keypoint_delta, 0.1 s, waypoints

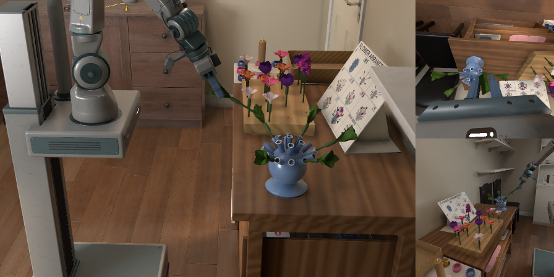R 33 603 1493, 45 89 1, -9 3 99, 20. Base. Camera 889, 0 45 89, 100 0 0

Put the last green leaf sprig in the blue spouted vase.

R494531460498501507501500490 B500500500
